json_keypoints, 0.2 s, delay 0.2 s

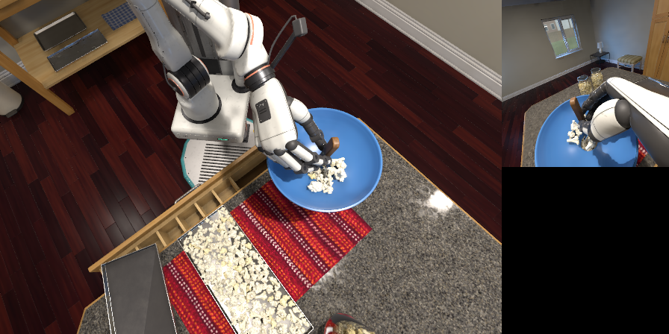R 386 432 350, 7 73 -68, 100 -7 3, 11, tips 19 54 176, 30 89 180, 5 85 178, -18 78 173, -39 81 155. Camera 632 338 868, -34 -10 -93, -12 99 -7
{"arm": {"points": [377.2, 344.6, 430.9, 370.2, 433.6, 349.2, 401.4, 431.3, 350.1], "thumb": [19.5, 54.3, 175.5], "index": [30.1, 88.8, 179.8], "middle": [5.0, 84.9, 178.3], "ring": [-17.6, 77.6, 172.8], "little": [-39.0, 80.6, 155.0]}}

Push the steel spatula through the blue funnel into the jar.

{"arm": {"points": [377.1, 344.7, 430.7, 375.8, 433.2, 349.0, 395.7, 431.7, 349.6], "thumb": [22.5, 77.5, 166.4], "index": [28.9, 68.9, 172.8], "middle": [6.1, 74.1, 173.3]}}
